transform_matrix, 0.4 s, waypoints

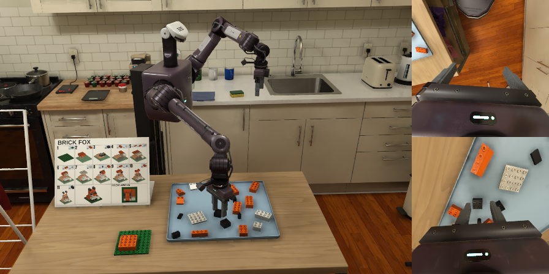R 484 -578 84, -1 0 -100, -83 56 0, 44. L 499 118 354, 0 0 -100, 0 100 0, 110. Base. Camera 813 -1708 993, -29 85 -44, 95 31 -2
right matrix: -0.562 -0.827 -0.008 0.484 -0.827 0.562 -0.005 -0.578 0.008 0.004 -1.000 0.084; gripper: 0.044
left matrix: -1.000 0.000 -0.002 0.499 0.000 1.000 0.002 0.118 0.002 0.002 -1.000 0.354; gripper: 0.110
base: 0.000 0.000 0.000

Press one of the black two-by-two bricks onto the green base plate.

right matrix: -0.636 -0.771 -0.001 0.506 -0.771 0.636 -0.008 -0.565 0.007 -0.004 -1.000 0.054
left matrix: -1.000 0.000 -0.003 0.499 0.000 1.000 0.003 0.118 0.003 0.003 -1.000 0.354
